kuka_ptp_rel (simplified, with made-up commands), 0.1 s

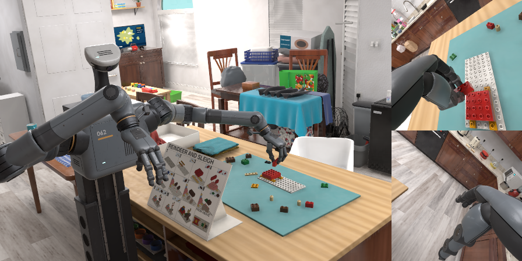R joints 75 67 -39 115 -108 97 -121, 495 -102 409, 0 0 -100, 100 0 0, 96, tips 17 -13 122, 29 106 123, 6 107 125, -18 107 121. L joints -49 57 44 87 88 -50 -25, 222 757 109, 0 0 -100, -94 -33 0, 10, tips 17 -34 123, 25 -59 125, 6 -60 124, -14 -43 56. Torso joints 756. Base. Camera 1435 -650 862, -76 58 -30, 63 77 -8

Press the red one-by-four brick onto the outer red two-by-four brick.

L: PTP_REL {A1 0.58, A2 -0.57, A3 0.80, A4 -1.51, A5 2.51, A6 -2.39, A7 -6.20}
L: GRIP(0.0)
